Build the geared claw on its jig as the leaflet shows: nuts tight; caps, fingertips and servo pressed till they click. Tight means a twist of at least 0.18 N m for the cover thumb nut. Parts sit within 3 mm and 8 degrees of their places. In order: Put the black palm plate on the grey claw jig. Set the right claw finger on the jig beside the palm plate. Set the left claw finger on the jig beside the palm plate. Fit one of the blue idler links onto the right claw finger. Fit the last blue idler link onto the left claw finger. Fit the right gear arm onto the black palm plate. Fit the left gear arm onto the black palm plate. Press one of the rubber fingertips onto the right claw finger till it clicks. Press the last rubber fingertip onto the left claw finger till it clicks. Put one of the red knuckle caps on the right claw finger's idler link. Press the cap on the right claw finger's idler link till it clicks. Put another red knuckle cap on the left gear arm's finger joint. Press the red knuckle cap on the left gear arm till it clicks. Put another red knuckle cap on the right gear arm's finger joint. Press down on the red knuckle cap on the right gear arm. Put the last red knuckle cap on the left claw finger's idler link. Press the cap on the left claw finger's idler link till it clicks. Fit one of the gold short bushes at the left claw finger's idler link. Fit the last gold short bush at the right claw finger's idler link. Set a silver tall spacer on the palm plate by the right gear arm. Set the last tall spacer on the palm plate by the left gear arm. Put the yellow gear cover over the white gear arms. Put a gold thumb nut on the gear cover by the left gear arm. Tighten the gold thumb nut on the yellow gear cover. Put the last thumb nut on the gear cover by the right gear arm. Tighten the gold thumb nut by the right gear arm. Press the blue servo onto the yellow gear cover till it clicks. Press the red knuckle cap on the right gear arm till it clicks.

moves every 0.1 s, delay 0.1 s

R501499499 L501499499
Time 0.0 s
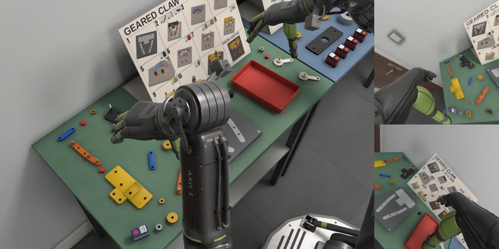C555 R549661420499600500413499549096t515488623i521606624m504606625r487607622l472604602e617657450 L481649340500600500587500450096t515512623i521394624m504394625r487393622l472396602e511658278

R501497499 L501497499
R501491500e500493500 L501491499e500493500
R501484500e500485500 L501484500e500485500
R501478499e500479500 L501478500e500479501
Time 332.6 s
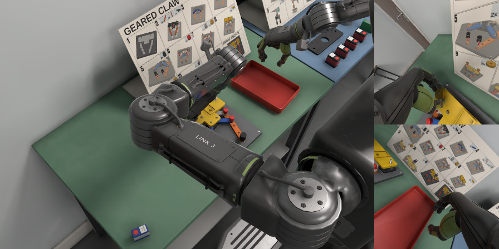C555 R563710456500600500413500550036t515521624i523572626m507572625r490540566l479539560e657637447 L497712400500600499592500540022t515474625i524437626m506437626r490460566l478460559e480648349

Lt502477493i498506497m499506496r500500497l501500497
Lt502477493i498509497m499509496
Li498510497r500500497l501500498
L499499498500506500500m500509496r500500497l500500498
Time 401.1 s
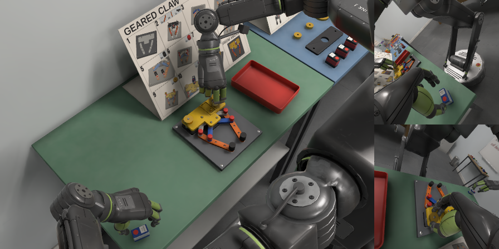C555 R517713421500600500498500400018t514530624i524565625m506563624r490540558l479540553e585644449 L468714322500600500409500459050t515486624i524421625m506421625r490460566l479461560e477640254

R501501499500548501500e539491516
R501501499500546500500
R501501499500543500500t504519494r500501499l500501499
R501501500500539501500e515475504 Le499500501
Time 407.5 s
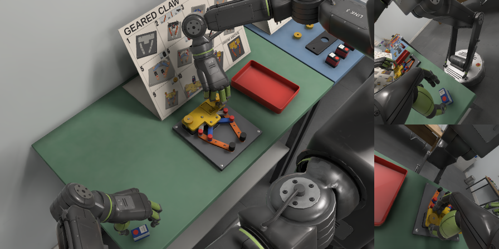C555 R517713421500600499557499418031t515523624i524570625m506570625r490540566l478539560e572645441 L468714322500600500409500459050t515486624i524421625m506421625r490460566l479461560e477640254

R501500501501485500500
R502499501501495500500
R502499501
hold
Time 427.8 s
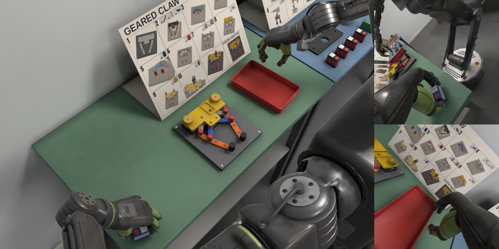C555 R563710456500600500413500549035t515522624i524572625m506572625r490540566l479539559e656634448 L468722322500600500409500459035t515478624i524428626m506428625r490460564l479461558e475643256

Li498516496r500500497l501499497
hold
Lt503471491r500500497l500500498
Lm500513495l500500498
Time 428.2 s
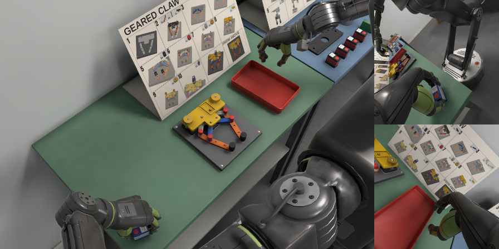C555 R563710456500600500413500549035t515522624i524572625m506572625r490540566l479539559e656634448 L468722322500600500409500459034t515478624i523429626m506429625r490460560l479460555e475643256

L501492500r500499497l500500498
L501480500
L502469503500498500500l500499498
L503461507500496500500r499499499
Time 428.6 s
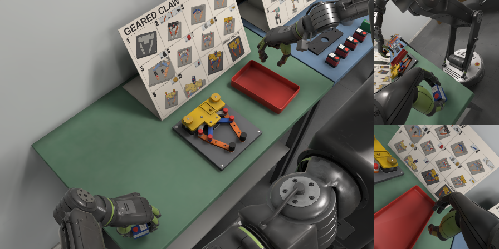C555 R563710456500600500413500549035t515522624i524572625m506572625r490540566l479539559e656634448 L468715322500600500409500458034t515478624i523429626m506429625r491459557l479460552e476641254

L507460514500490500500
L513466524500482500500
L518478534500476500500r500499499l500499499
L521490541500474500500
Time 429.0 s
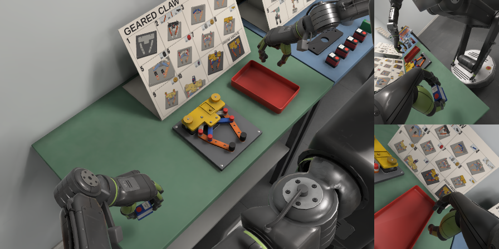C555 R563710456500600500413500549035t515522624i524572625m506572625r490540566l479539559e656634448 L473701332500600500422500437034t515478624i523429626m506429625r490458556l478459551e478638252

L522497545500473500500
L522499546500473500500
L522500545500473500500
L523500543501474501500e486503526
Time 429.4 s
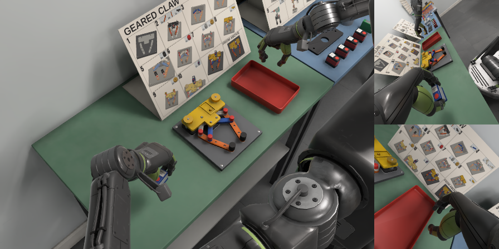C555 R563710456500600500413500549035t515522624i524572625m506572625r490540566l479539559e656634448 L482701352501600498454499411034t515478624i523429626m506429625r490457556l478458550e473641259

L523499543501475501500e484503531
L522499543501475500500e484509537
L522500543500475500500e485516546
L523500544500474501500
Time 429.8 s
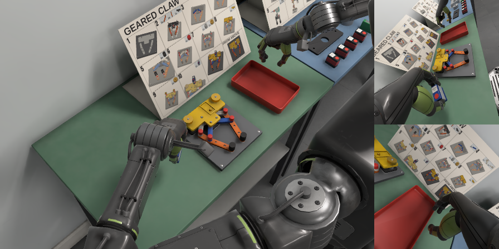C555 R563710456500600500413500549035t515522624i524572625m506572625r490540566l479539559e656635447 L491700369501600499485499401034t515478624i523429626m506429625r490457556l478458550e468643270

L523500545501473501500
L523499546501472501500
L522499546501472501500
L522499546501473502500
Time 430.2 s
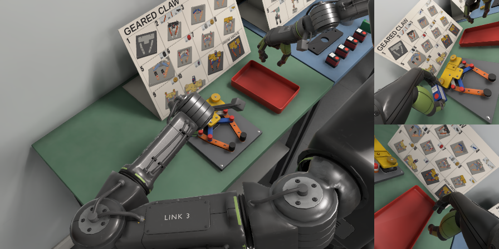C555 R563710456500600500413500549035t515522624i524572625m506572625r490540566l479539559e656634448 L500700389501600500526500403034t515478624i523429626m506429625r490457556l478458550e464651296

L522501544500474502500e519512576
L522504542500474501500e526511571
L519508536500477501500e528513557
L513515523500484501500e522513536
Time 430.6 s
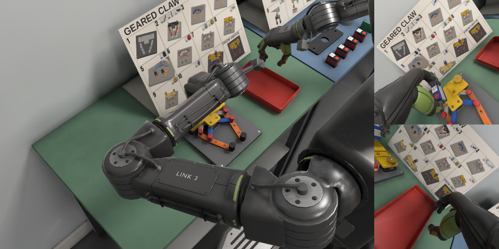C555 R563710456500600500413500549035t515522624i524572625m506572625r490540566l479539559e656634448 L510702409501600501561500421034t515478624i523429626m506429625r490457556l478458550e471657328

L506515510501490501500e514510518
L501508502
hold
L500500499
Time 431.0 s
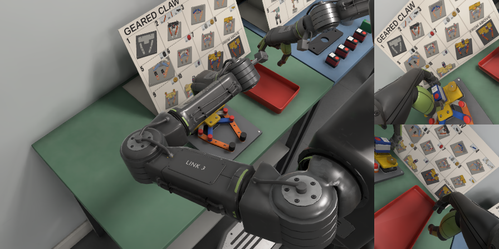C555 R563710456500600500413500549035t515522624i524572625m506572625r490540566l479539559e656634448 L512707413500600501571501430034t515478624i523429626m506429625r490457556l478458550e477662338

hold
L500500499
L499502499500500501500
L499504498
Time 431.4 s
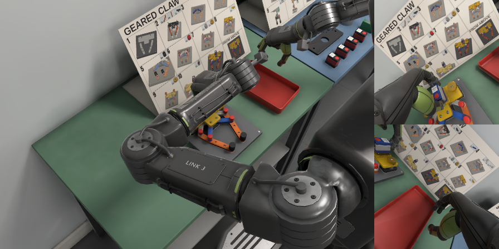C555 R563710456500600500413500549035t515522624i524572625m506572625r490540566l479539559e656634447 L512708414499600501571501430034t515478624i523429626m506429625r490457556l478458550e477662338

L500503498501500501500
L500502499
L500501499
L500501499
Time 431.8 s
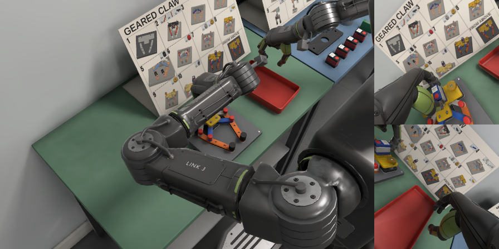C555 R563710456500600500413500549035t515522624i524572625m506572625r490540566l479539559e656634447 L512709413498600502571502430034t515478624i523429626m506429625r490457556l478458550e477663338

L500502499
hold
L500501498
hold
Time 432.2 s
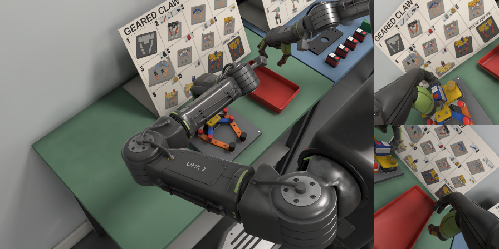C555 R563710456500600500413500549035t515522624i524572625m506572625r490540566l479539559e656634447 L511710414498600502571502430034t515478624i523429626m506429625r490457556l478458550e478663338

hold
L500500499
L500499499
hold
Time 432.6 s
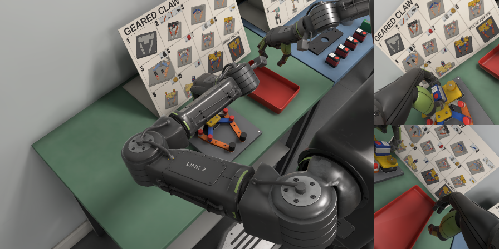C555 R563710456500600500413500549035t515522624i524572625m506572625r490540566l479539559e656634448 L512710414499600502571502430034t515478624i523429626m506429625r490457556l478458550e477663338

hold
hold
L500500498
hold
hold
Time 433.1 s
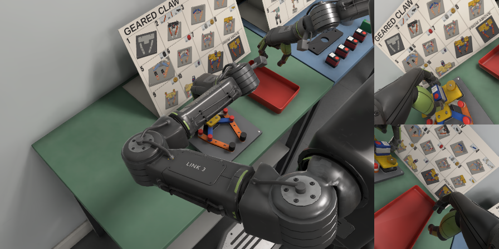C555 R563710456500600500413500549035t515522624i524572625m506572625r490540566l479539559e656634448 L511710413499600502571502430034t515478624i523429626m506429625r490457556l478458550e477663338

L500501499
hold
hold
L500500499
L500499499
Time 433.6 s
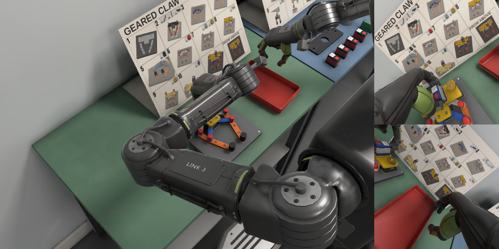C555 R563710456500600500413500549035t515522624i524572625m506572625r490540566l479539559e656634448 L511710413499600502571502430034t515478624i523429626m506429625r490457556l478458550e477663338

hold
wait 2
L500500499
hold
hold
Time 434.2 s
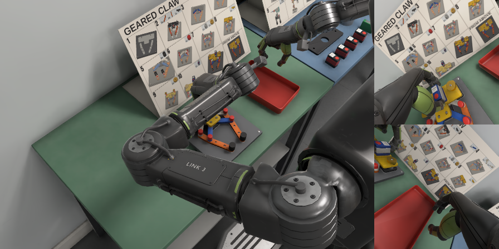C555 R563710456500600500413500549035t515522624i524572625m506572625r490540566l479539559e656634448 L511710414499600502571502430034t515478624i523429626m506429625r490457556l478458550e478663338

L500501498
L500502498
hold
hold
L500500499
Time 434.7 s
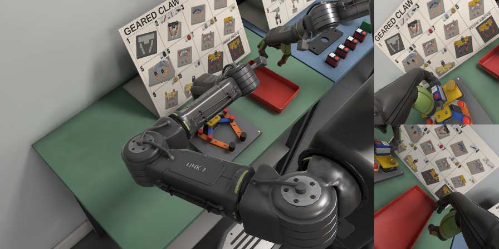C555 R563710456500600500413500549035t515522624i524572625m506572625r490540566l479539559e656634448 L511710413498600502571502430034t515478624i523429626m506429625r490457556l478458550e478663338

L500499499
hold
hold
hold
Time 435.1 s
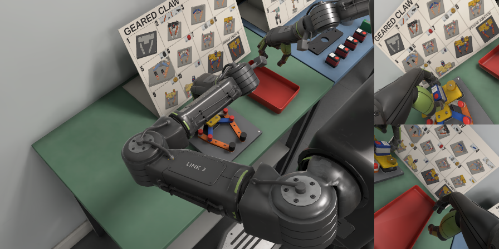C555 R563710456500600500413500549035t515522624i524572625m506572625r490540566l479539559e656634448 L511710414499600502571502430034t515478624i523429626m506429625r490457556l478458550e478663338

L500500499
hold
hold
L500501498
L500502498
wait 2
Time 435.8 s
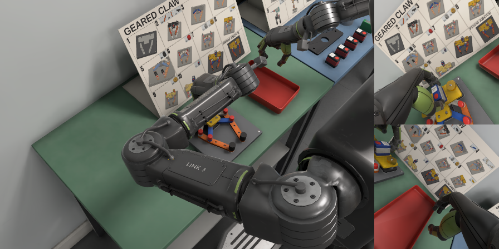C555 R563710456500600500413500549035t515522624i524572625m506572625r490540566l479539559e656634448 L511710413498600502571502430034t515478624i523429626m506429625r490457556l478458550e478664338

L500500499
L500499499
hold
L500499499t504472492m499514495
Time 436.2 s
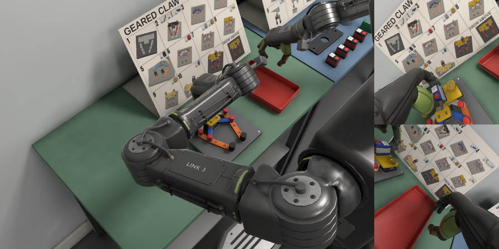C555 R563710456500600500413500549035t515522624i524572625m506572625r490540566l479539559e656634448 L511710414499600502571502430034t515478624i523429626m506429625r490457556l478458550e478663338

hold
hold
hold
L500500499
hold
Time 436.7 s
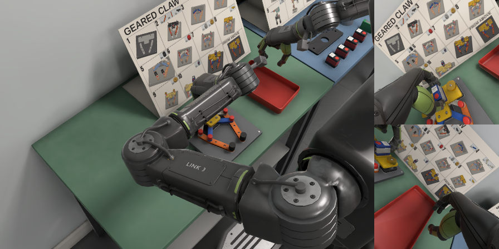C555 R563710456500600500413500549035t515522624i524572625m506572625r490540566l479539559e656634448 L511710414499600502571502430034t515478624i523429626m506429625r490457556l478458550e478663338

hold
L500501498
L500502498
hold
hold
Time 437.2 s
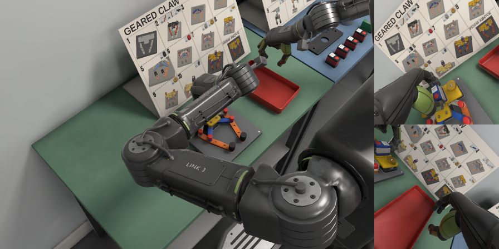C555 R563710456500600500413500549035t515522624i524572625m506572625r490540566l479539559e656634448 L511710413499600502571502430034t515478624i523429626m506429625r490457556l478458550e478664338

L500500499
L500499499
hold
hold
hold
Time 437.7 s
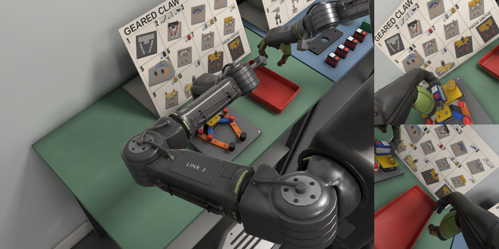C555 R563710456500600500413500549035t515522624i524572625m506572625r490540566l479539559e656634448 L511710413499600501571502430034t515478624i523429626m506429625r490457556l478458550e478664338

L500500499
hold
Lt502472491
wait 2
L500501498
L500502498
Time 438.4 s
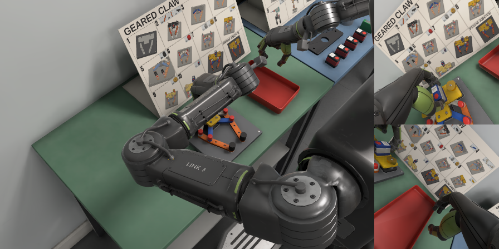C555 R563710456500600500413500549035t515522624i524572625m506572625r490540566l479539559e656634448 L511710414499600502571502430034t515478624i523429626m506429625r490457556l478458550e478664338

hold
hold
L500500499
L500499499
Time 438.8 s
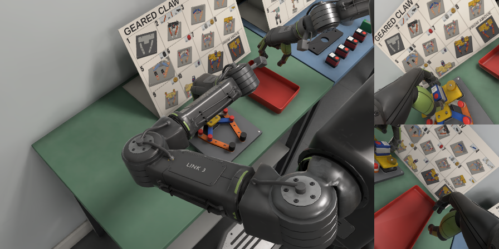C555 R563710456500600500413500549035t515522624i524572625m506572625r490540566l479539559e656634448 L511710413499600502571502430034t515478624i523429626m506429625r490457556l478458550e478664338

hold
L500499498
hold
L500499499
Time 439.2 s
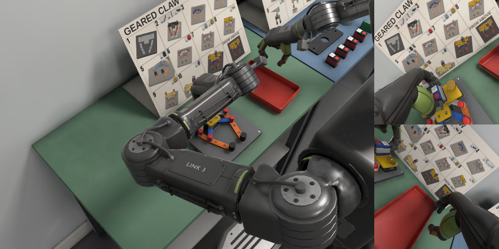C555 R563710456500600500413500549035t515522624i524572625m506572625r490540566l479539559e656634448 L511710413499600502571502430034t515478624i523429626m506429625r490457556l478458550e478664338

hold
L500500499
hold
hold
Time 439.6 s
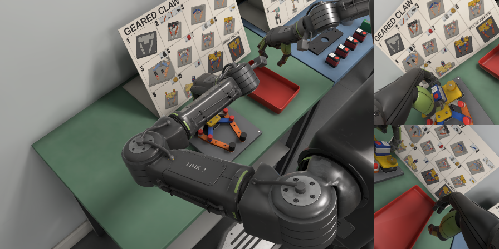C555 R563710456500600500413500549035t515522624i524572625m506572625r490540566l479539559e656634448 L511710413499600502571502430034t515478624i523429626m506429625r490457556l478458550e478664338

L500501499
L500502499
hold
hold
L500500499
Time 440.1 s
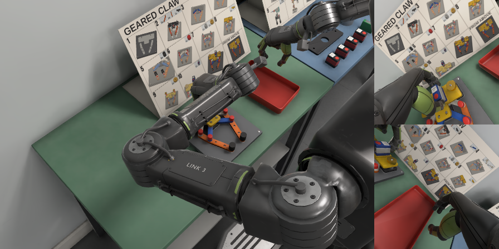C555 R563710456500600500413500549035t515522624i524572625m506572625r490540566l479539559e656634448 L511710413498600502571502430034t515478624i523429625m506429625r490457556l478458550e478664338

L500499499
hold
L500499498
hold
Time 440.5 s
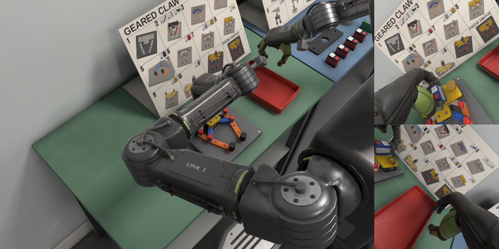C555 R563710456500600500413500549035t515522624i524572625m506572625r490540566l479539559e656634448 L511710414499600502571502430034t515478624i523429625m506429625r490457556l478458550e478664338

L500499499
hold
L500498499
hold
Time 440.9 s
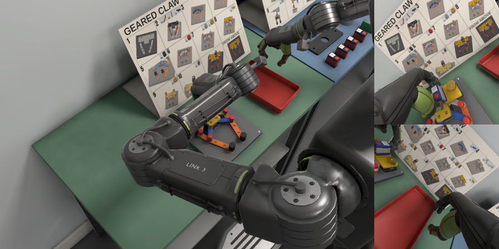C555 R563710456500600500413500549035t515522624i524572625m506572625r490540566l479539559e656634448 L511710413499600501571502430034t515478624i523429625m506429625r490457556l478458550e478664338

L500497499500501501500
L500497498501502501500
L501498498501502501500
hold
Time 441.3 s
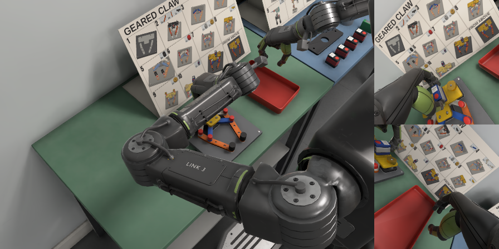C555 R563710456500600500413500549035t515522624i524572625m506572625r490540566l479539559e656634447 L511709413498600502570503429034t515478624i523429625m506429625r490457556l478458550e477663338

L500499499
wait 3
L499499498
hold
hold
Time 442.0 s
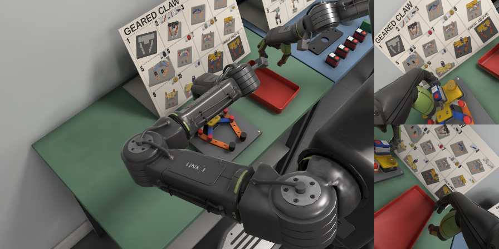C555 R563710456500600500413500549035t515522624i524572625m506572625r490540566l479539559e656634447 L511709413497600502569504428034t515478624i523429625m506429625r490457556l478458550e477663337

hold
hold
L500499499501500499500t502472492m500514495
hold
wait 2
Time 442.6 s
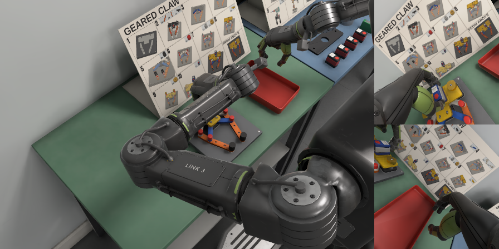C555 R563710456500600500413500549035t515522624i524572625m506572625r490540566l479539559e656634447 L511709413498600503569503428034t514478624i523429625m506429625r490457556l478458550e477664337

L501500499
L501500499501499500500e500498501
L500500498
L500500498
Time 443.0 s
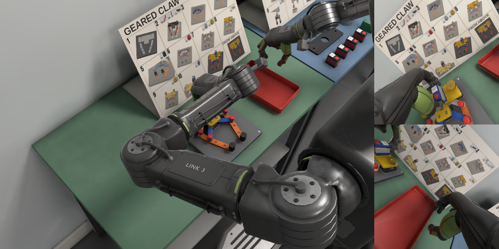C555 R563710456500600500413500549035t515522624i524572625m506572625r490540566l479539559e656634448 L512710413498600504570504429034t514478624i523429625m506429625r490457556l478458550e477663337

L500501499
L500502499
hold
hold
